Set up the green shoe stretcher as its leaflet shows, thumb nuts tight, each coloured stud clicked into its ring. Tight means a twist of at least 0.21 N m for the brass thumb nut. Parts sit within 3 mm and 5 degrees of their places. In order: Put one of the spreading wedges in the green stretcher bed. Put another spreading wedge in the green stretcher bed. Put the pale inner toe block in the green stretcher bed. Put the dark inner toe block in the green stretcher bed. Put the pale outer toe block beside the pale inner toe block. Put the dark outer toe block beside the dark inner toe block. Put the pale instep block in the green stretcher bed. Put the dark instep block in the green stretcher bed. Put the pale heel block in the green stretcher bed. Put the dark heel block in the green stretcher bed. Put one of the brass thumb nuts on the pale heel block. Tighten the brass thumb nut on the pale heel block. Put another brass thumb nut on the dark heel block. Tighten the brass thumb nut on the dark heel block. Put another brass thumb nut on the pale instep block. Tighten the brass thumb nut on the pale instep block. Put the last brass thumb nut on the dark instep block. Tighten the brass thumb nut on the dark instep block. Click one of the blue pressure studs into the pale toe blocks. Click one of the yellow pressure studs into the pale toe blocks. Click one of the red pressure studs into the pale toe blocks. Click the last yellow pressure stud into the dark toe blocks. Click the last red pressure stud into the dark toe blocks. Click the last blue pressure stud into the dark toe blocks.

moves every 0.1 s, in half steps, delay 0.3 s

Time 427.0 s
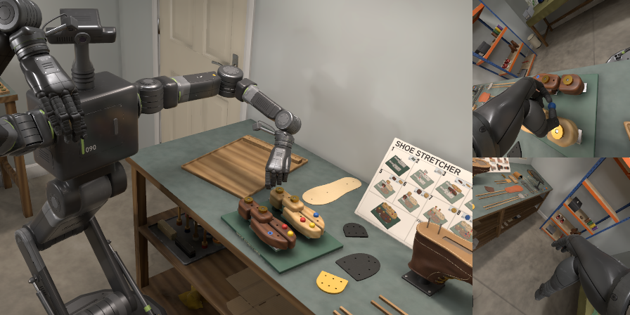C528 R417609483500600500573500432096t515488623i521606624m504606625r487607622l472604602e352622493 L538722615500600500533500594005t517468607i518440608m507455565r490458558l479459553e501660694

L492504370500542500500l500499499e531510347
L493514397498534499500
L493536435498522499500t500494496
L497536469498512499500
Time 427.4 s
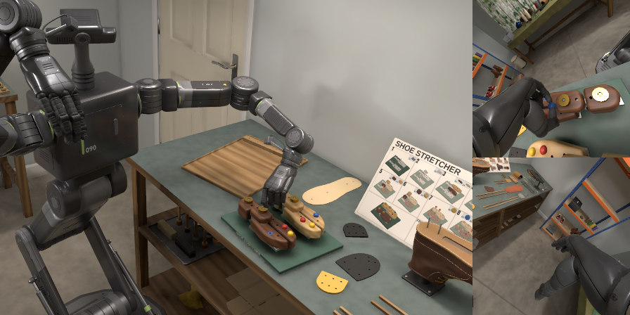C528 R417610482500600500573500432096t515488623i521606624m504606625r487607622l472604602e352622492 L537722587500600500562500578005t517468607i518440608m507455563r490457557l478459552e513660666

L498520490
Lt500497498i501505498
Lt500498498i501504498m500500501l500501501
Lr500500501
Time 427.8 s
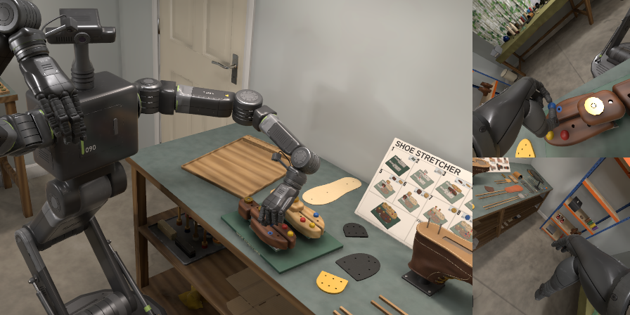C528 R417610482500600500573500432096t515488623i521606624m504606625r487607622l472604602e351622492 L536728571500600500575500566005t517468607i518440608m507455563r490457556l478458551e515664646

Lm500500502r500501502l501501502
hold
L499498504
L499498507
